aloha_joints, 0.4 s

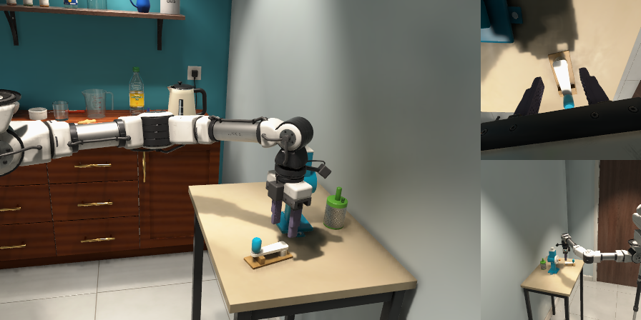R joints -9 88 79 70 -84 -100 119, 809 -268 924, 0 0 -100, 2 -100 0, 56. Torso joints 611. Base. Camera 278 -955 1417, 47 80 -37, 87 -48 7
[-0.159, 1.541, 1.371, 1.221, -1.471, -1.743, 2.072, 0.51, 0.611, 0.000, 0.000, 0.000]

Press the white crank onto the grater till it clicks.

[-0.161, 1.528, 1.376, 1.223, -1.461, -1.735, 2.073, 0.51, 0.611, 0.000, 0.000, 0.000]
